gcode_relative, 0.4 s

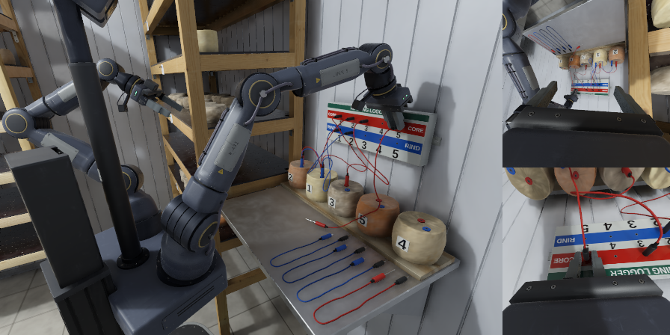R 617 -476 1234, 53 -21 -82, 36 93 0, 19. L 230 103 1292, 52 -63 -58, 77 64 0, 110. Base. Camera -213 -682 1404, 67 65 -36, 68 -73 -5

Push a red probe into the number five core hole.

T1 G91 G1 X-31.1 Y17.6 Z22.9 A3.7 B0.6 C-3.1 S25.8
T2 G91 G1 X0.5 Y0.0 Z-0.1
